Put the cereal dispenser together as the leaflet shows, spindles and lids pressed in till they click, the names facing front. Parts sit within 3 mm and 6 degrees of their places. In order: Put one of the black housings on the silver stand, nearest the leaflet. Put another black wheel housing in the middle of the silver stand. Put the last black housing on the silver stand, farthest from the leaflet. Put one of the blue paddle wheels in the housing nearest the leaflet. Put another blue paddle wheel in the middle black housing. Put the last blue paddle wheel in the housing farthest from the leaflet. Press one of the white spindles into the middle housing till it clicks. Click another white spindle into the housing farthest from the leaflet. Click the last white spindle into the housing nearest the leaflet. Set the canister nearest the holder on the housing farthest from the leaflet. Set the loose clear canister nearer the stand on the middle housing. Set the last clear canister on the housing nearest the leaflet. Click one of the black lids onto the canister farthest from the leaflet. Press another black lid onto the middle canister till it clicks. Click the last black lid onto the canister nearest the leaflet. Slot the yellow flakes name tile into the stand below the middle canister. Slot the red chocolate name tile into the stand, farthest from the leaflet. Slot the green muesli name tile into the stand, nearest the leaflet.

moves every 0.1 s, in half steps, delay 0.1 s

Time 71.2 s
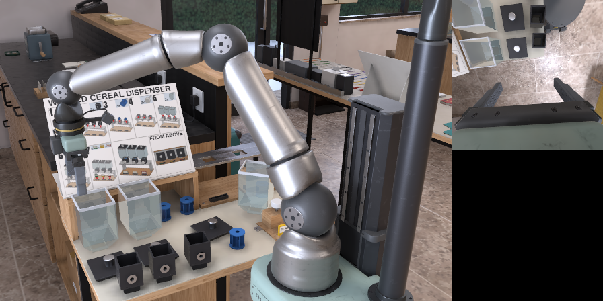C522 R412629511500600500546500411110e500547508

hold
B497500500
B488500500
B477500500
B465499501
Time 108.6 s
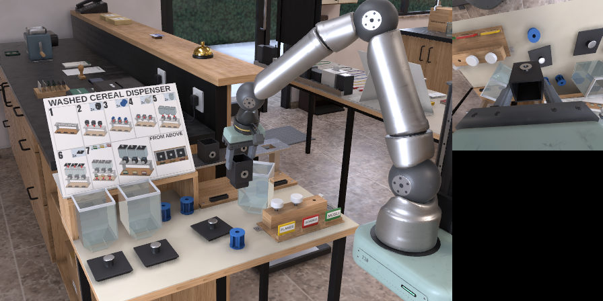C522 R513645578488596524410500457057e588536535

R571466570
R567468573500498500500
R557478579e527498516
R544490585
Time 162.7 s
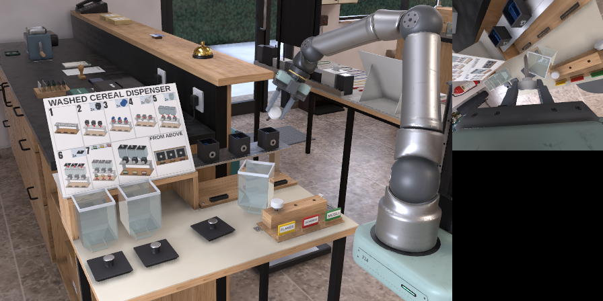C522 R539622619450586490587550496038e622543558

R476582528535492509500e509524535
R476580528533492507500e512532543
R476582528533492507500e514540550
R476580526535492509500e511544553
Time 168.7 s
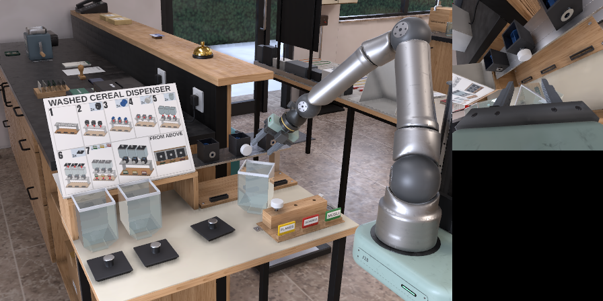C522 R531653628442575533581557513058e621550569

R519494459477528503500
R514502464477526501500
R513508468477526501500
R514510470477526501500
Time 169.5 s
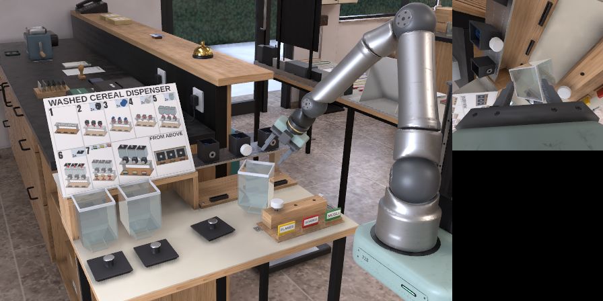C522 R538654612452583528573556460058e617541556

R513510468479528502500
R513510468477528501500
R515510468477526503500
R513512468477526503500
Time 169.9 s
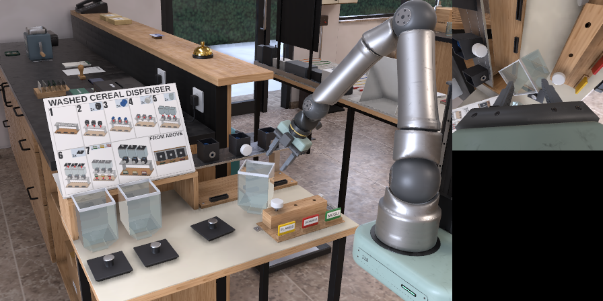C522 R541656605456586524561548437058e615539552

R512512470477528501500e491494486
R511510468477526501500e489492485
R511510468477526503500
R512514472477528503500
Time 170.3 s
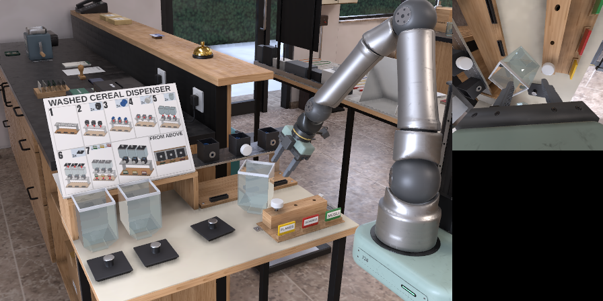C522 R544658597458589517545537418058e614538549

R509520475477528501500
R504528478479526502500
R503536484479526502500
R500544490477526503500
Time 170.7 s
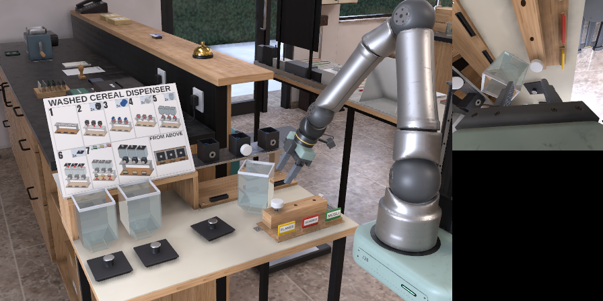C522 R545663592459590511525523406058e613538551

R497548493477526503500
R497546495479524502500
R498540498484522501500
R498528498487516502500
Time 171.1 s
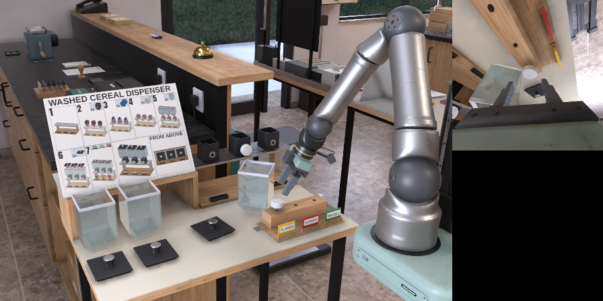C522 R545673590458591504506506400058e612544561

R498516498494510501500
R500508500498504500500
hold
R500500500
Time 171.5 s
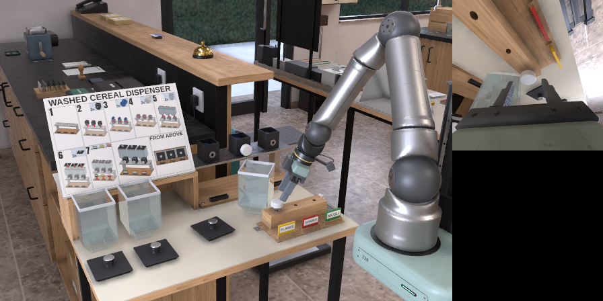C522 R545677590458591502497500400058e611547566

hold
hold
hold
R498506500
R494514499
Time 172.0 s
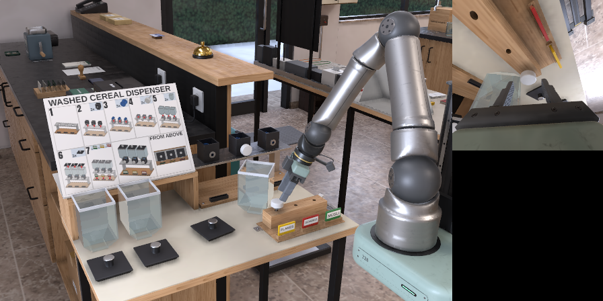C522 R545677590458591502497500400058e611547566

R488522500498500502500
R486528499
R486530499
R488526500
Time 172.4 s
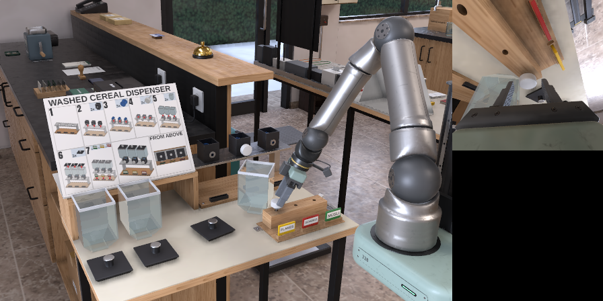C522 R542683589457590500497499400058e610551570

R492518500
R496510499
R498504500
hold
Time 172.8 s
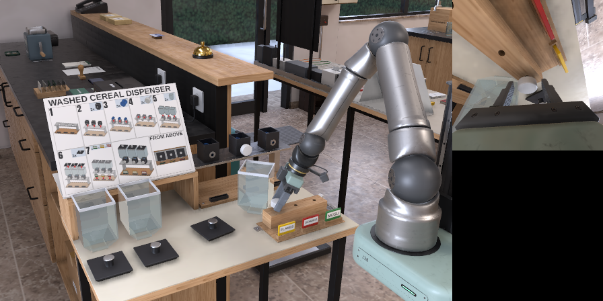C522 R541686589457590501497499400058e608554574

hold
R500500500500500500460
R500500500500500500460
R500500500500500500460
R500500500500500500490
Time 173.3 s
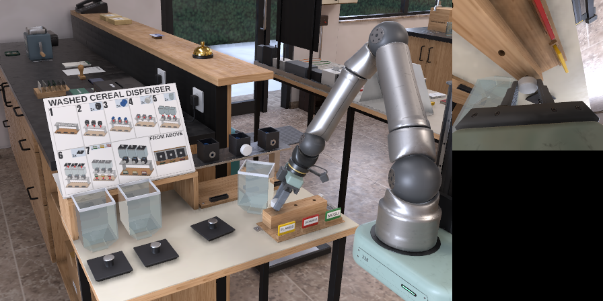C522 R541686589457590501497499400038e608554574

R500500500500500500490
R500500500500500500490
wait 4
R500492500
R500482500
R500468500
R500456500
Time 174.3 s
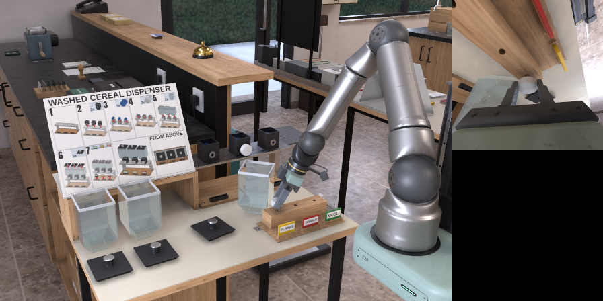C522 R541684589457590501497499400038e608553573

R500444500
R500440500
R502446502502498498500
R505458507507494495500
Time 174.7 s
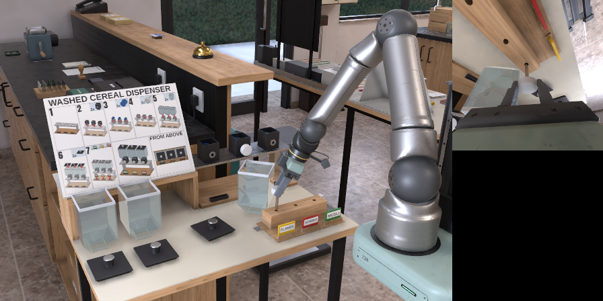C522 R541673589457590501497500400038e609545562

R508472512512488492500
R511484517516482491500
R512494521521478488500
R514498521523478486500
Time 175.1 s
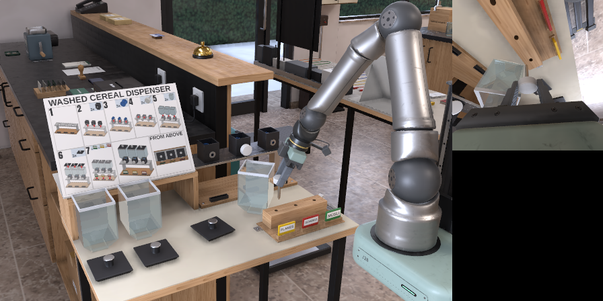C522 R542666592462592505506508400038e607540554

R514500521526476485500
R516500524526476485500
R514502523524476484500
R514500523524476484500
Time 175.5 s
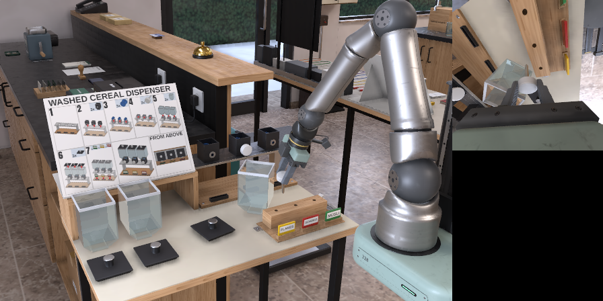C522 R546666597470594516525524406038e601538549

R514500523523476486500
R514500523525478487500
R514500523526478485500
R514498523524476484500
